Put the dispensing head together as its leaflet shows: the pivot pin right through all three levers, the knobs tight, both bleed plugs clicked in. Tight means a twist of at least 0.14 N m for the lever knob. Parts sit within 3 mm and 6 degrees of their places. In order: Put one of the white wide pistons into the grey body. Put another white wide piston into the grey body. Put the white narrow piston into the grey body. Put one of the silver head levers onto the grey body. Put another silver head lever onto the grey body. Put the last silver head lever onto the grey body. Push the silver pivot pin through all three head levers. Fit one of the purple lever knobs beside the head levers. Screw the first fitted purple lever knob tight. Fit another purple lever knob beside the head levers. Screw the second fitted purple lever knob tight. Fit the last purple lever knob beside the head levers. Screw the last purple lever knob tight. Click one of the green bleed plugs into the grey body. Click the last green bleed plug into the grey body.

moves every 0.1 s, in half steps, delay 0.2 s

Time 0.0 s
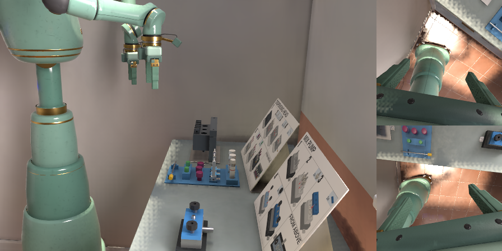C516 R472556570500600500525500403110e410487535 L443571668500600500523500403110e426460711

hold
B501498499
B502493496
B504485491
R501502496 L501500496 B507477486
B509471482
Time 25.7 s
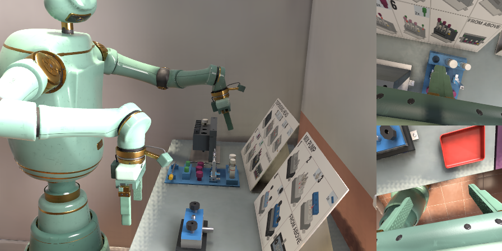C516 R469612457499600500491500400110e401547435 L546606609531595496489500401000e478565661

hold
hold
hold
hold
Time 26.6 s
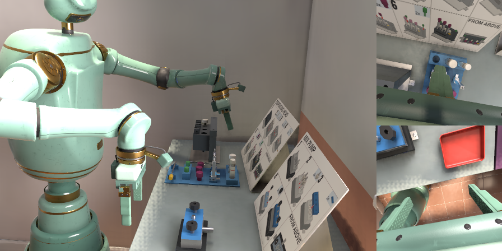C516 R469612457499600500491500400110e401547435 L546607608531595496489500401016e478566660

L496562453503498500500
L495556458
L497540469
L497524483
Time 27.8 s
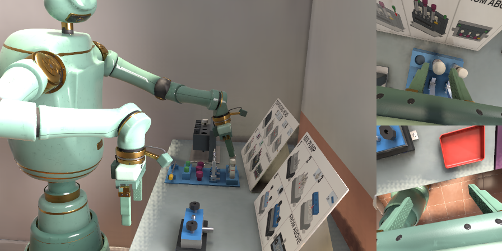C516 R469612457499600500491500400110e401547435 L548629596531595498490501400040e478575647

L501506499
hold
hold
L500500500500500500460
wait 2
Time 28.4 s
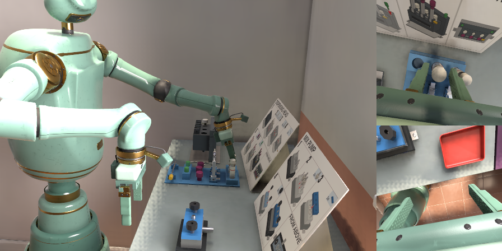C516 R469612457499600500491500400110e401547435 L549632596531595497490500400040e478576646

L499498501
hold
hold
hold
L500470500
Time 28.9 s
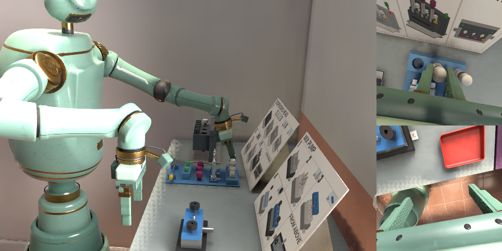C516 R469612457499600500491500400110e401547435 L549632596531595497490500400025e478576646

L500440503
L496420516
L493412532
L490410549
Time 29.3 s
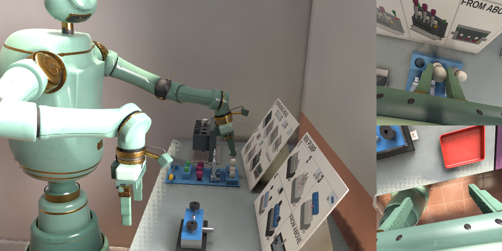C516 R469612457499600500491500400110e401547435 L549622598531595497490500400025e479572649

L485414565
L482416573
L480422576
L470432580
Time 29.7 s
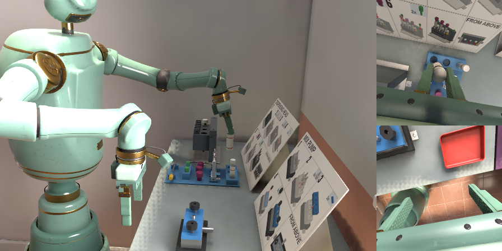C516 R469612457499600500491500400110e401547435 L546604610532595497490500400025e478565662

L458446586500500503500
L444464589
L436482589
L431498587
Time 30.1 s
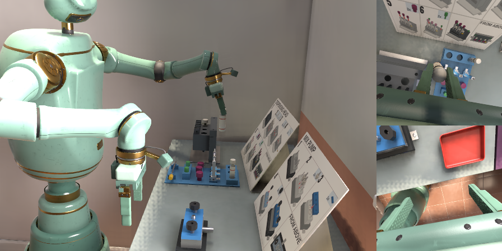C516 R469612457499600500491500400110e401547435 L538592628531595497490500401025e470559679

L434508582
L453524563
L474536542
L487528521
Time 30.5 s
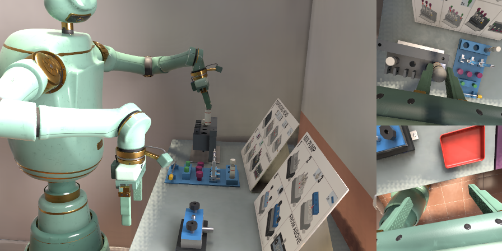C516 R469612457499600500491500400110e401547435 L525594645531595497490500401025e455557694

hold
hold
L500498500
L500502500
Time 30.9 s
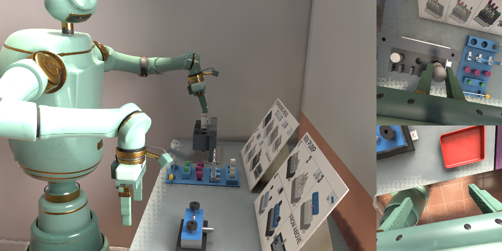C516 R469612457499600500491500400110e401547435 L524598647530595497490500401025e453557696

L500518500
L500532500
L501532501
L500528500
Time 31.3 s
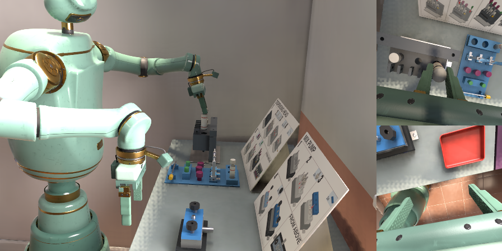C516 R469612457499600500491500400110e401547435 L524601647530595497490500400025e452559696

L499532499
L499538501
L499550501
L499556501
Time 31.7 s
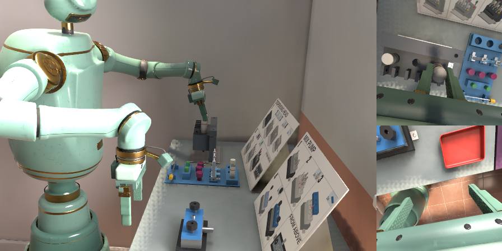C516 R469612457499600500491500400110e401547435 L524609647530595497490500401025e451562695

L499548501
L499534499
L499516499
hold
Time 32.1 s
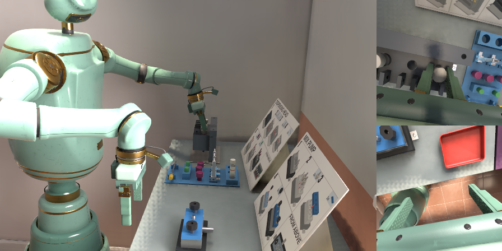C516 R469612457499600500491500400110e401547435 L524619648530595497490500401025e450566694

hold
L499500501500500500516
hold
hold
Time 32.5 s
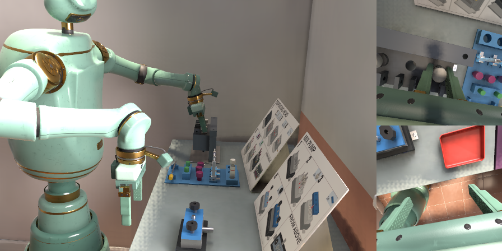C516 R469612457499600500491500400110e401547435 L524620648530595497490500401040e450566694

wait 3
L499468499
L499440490500500500494
L512446458
L526470421
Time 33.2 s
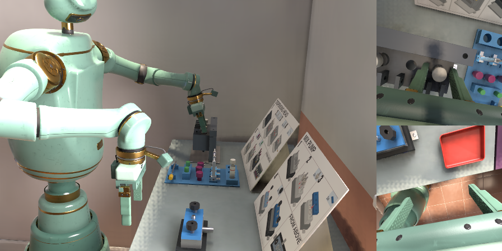C516 R469612457499600500491500400110e401547435 L524615647531595497490500400039e451564695

L536490400
L538502393
L536512394
L535518396
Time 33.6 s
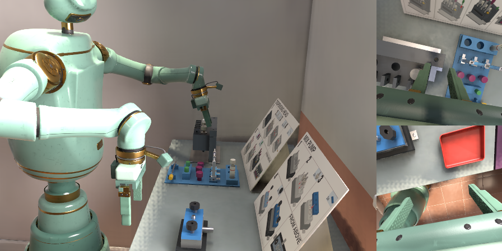C516 R469612457499600500491500400110e401547435 L529610630530595497490500401035e465567681

L535524396
L535530396
L533534397
L530534400
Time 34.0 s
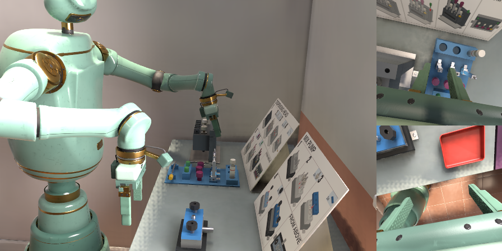C516 R469612457499600500491500400110e401547435 L537615607530595497490500401035e475571661

L526530415
L522522434
L512512463
hold
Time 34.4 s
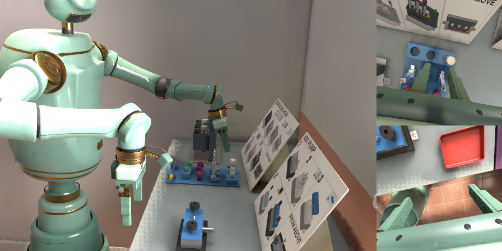C516 R469612457499600500491500400110e401547435 L543621587530595497490500400035e480573642

hold
L500500503
L503504500
L507520499499502499500
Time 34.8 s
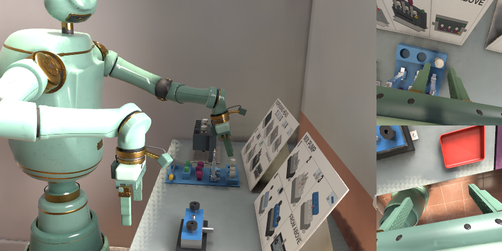C516 R469612457499600500491500400110e401547435 L544622584531595497490500401035e480573641

L511538500
L514544500
L514540500
L508524500
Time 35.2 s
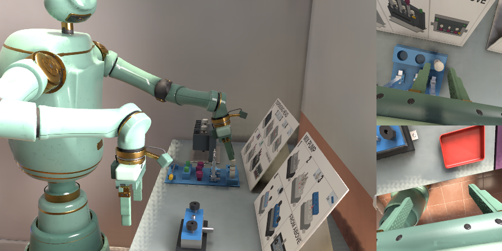C516 R469612457499600500491500400110e401547435 L546628584531595496489500401035e479575638

hold
hold
hold
L500500500500500500466
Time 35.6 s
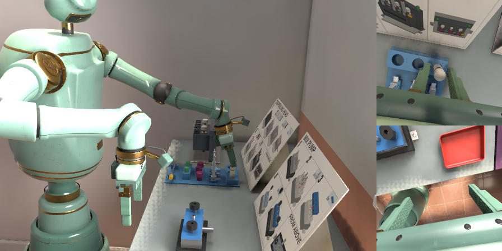C516 R469612457499600500491500400110e401547435 L548632584531595496489500401035e479576637

hold
hold
L497498500
hold
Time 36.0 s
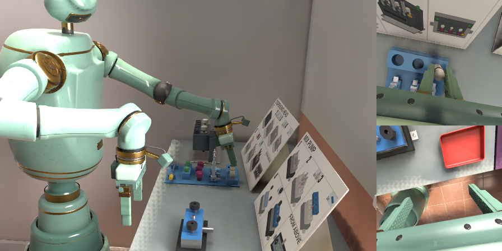C516 R469612457499600500491500400110e401547435 L548633584531595496489500401018e479576637

hold
hold
L500472500
L500442503
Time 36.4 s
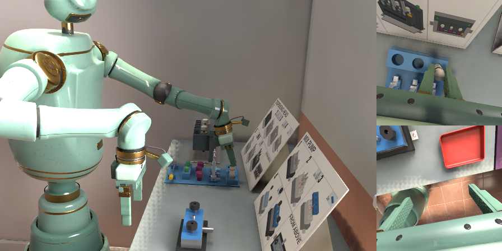C516 R469612457499600500491500400110e401547435 L548632584531595496489500401018e479576637

L497422517
L494420537
L494422559
L491428576e498468572
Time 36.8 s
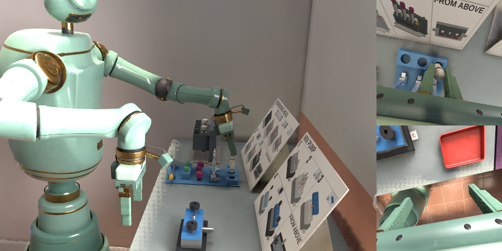C516 R469612457499600500491500400110e401547435 L547618588532595496489500401018e481571643

L489430583
L487432583
L487434586
L484440589
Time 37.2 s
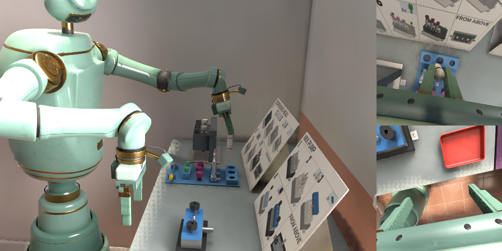C516 R469612457499600500491500400110e401547435 L545603604532595496489500401018e479565658

L477452593
L470464597
L462482599
L457492599
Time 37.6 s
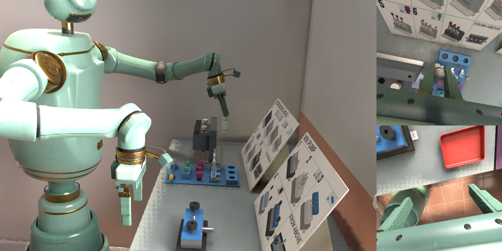C516 R469612457499600500491500400110e401547435 L541592624532595496489500401018e473560674

L454498599501500501500
L454500599
L454504599
L458510594
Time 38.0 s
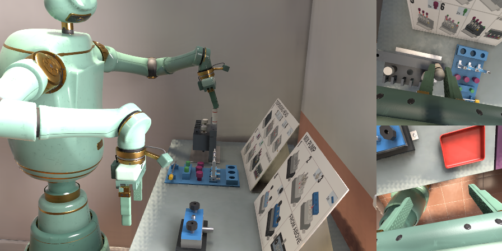C516 R469612457499600500491500400110e401547435 L532591645531595497489500401018e459557691

L470524572
L483536545
L493526521
hold
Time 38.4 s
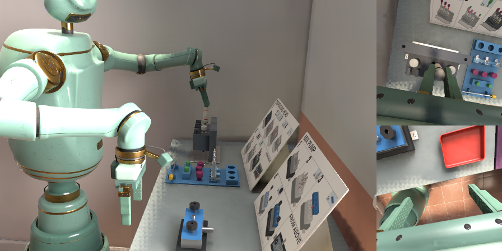C516 R469612457499600500491500400110e401547435 L525596661531595496489500401018e447555700

hold
hold
L499518499501500501500
L499534499
L500536500
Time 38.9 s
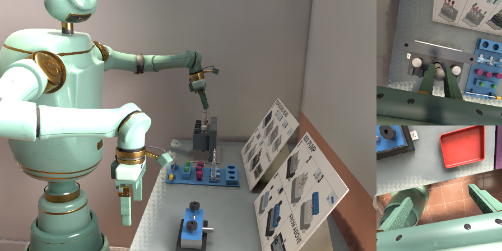C516 R469612457499600500491500400110e401547435 L525598662531595497489500401018e447556700

L500530500
L499532501
L500538500
L500550500
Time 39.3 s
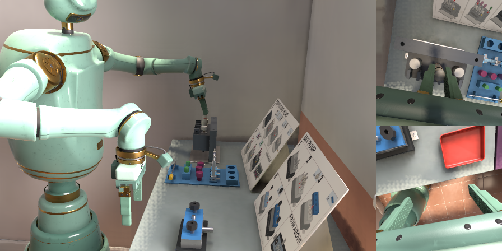C516 R469612457499600500491500400110e401547435 L525606661530595497489500401018e446558699

L497556500
L497548500
L497532500
L500516500
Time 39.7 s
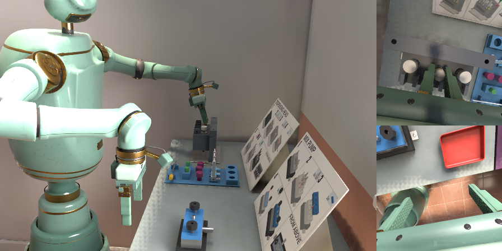C516 R469612457499600500491500400110e401547435 L525617661530595497489500401018e445562699

hold
L499500501
hold
L499500501500500500516
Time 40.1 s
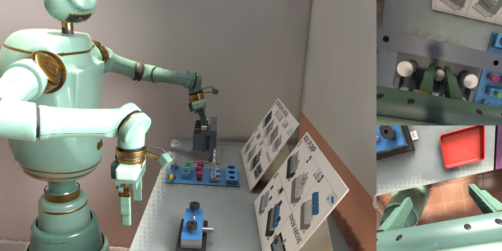C516 R469612457499600500491500400110e401547435 L525620661530595497489500401018e445563698

hold
hold
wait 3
L497468497
L496440490501500501494
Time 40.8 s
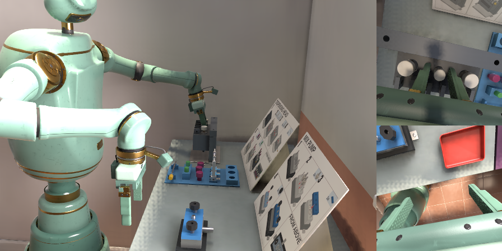C516 R469612457499600500491500400110e401547435 L525620662530595497489500401034e445563698

L502446456501500507500
L511470417501500513500
L518488395501500516500
L519498388501500518500
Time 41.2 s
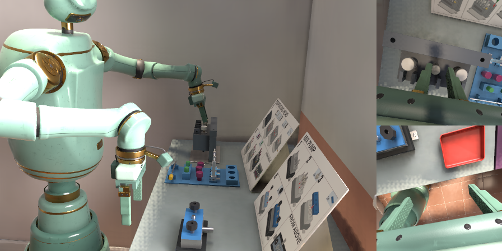C516 R469612457499600500491500400110e401547435 L525611655527596498489501401028e452562695

L516506388501500518500
L515516390501500518500
L514534397501500518500
L512546404501500518500
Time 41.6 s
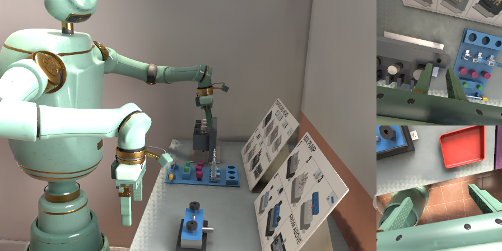C516 R469612457499600500491500400110e401547435 L529611632514599499489500401028e469565677

L509550427501500513500
L505546448501500510500
L502528473
hold
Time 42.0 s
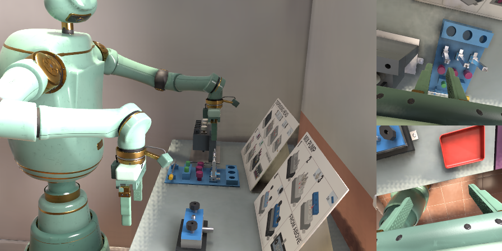C516 R469612457499600500491500400110e401547435 L531621613502600501489501401028e477569660

hold
hold
hold
hold
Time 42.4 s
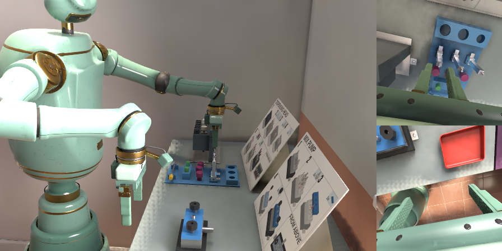C516 R469612457499600500491500400110e401547435 L532623611500600501489501401028e477569659

L500500503
hold
hold
hold
L499518499499498501500
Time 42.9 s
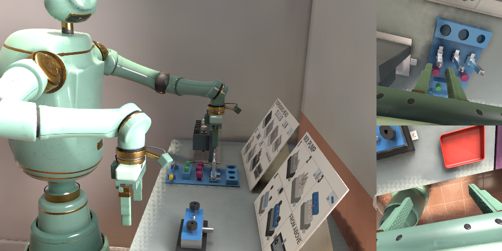C516 R469612457499600500491500400110e401547435 L532623611501600501489501401028e477569659

L499534499
L499540499
L500538500
L499536501
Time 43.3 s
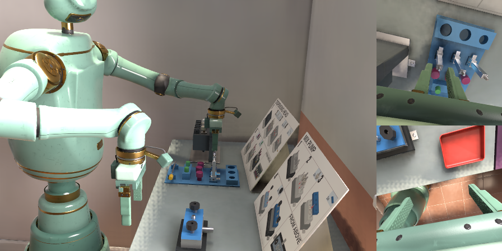C516 R469612457499600500491500400110e401547435 L532629611500600500490500400028e476572658

L499532501
L499520499
hold
L500498500
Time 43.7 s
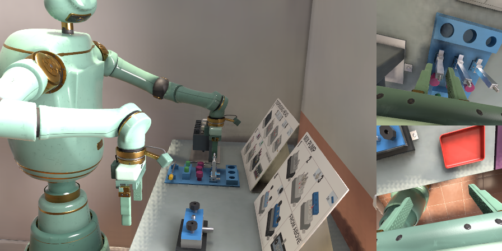C516 R469612457499600500491500400110e401547435 L531636611500600500490500400028e475575656

hold
L499498501500500500472
hold
hold
hold
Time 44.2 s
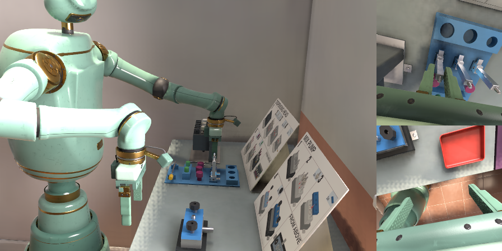C516 R469612457499600500491500400110e401547435 L531636611500600500490500400013e475575656

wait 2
L500472500
L500444500
L496424504
L484422510
